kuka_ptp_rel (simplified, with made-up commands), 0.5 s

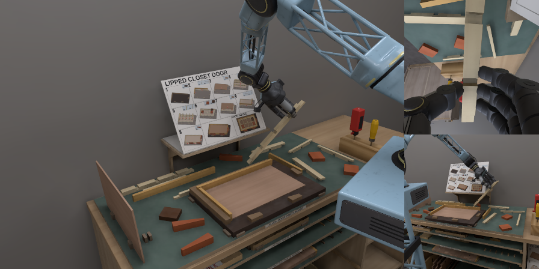R joints -6 53 -38 96 -22 43 24, 648 -413 1115, -27 -64 -72, 90 -44 4, 18, tips 0 -24 175, 30 18 178, 0 17 177, -30 17 178. Torso joints 699. Base. Camera -25 807 1610, 65 -65 -40, -72 -69 -5

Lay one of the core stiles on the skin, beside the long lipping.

PTP_REL {A1 -1.04, A2 0.44, A3 -0.47, A4 -0.21, A5 -0.27, A6 0.97, A7 1.09}
GRIP(3.4)
SET_thumb({thumb_x 0.0, thumb_y -1.3, thumb_z 1.3})
SET_index({index_x 0.0, index_y -1.7, index_z -1.1})
